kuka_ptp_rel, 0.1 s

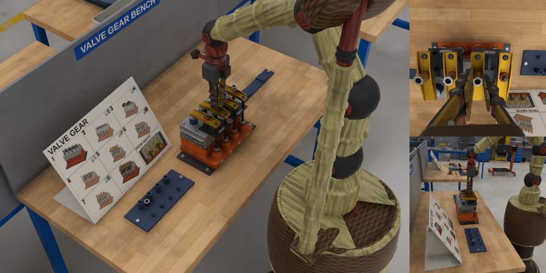R joints 0 -2 30 102 0 50 168, 516 -2 231, 1 0 -100, -21 98 0, 18. Torso joints 190. Base. Camera -424 941 1451, 50 -47 -72, -70 -71 -2

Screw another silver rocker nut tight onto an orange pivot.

PTP_REL {A1 -0.05, A2 0.02, A3 0.00, A4 -0.02, A5 -0.02, A6 0.01, A7 0.06}
GRIP(31.4)
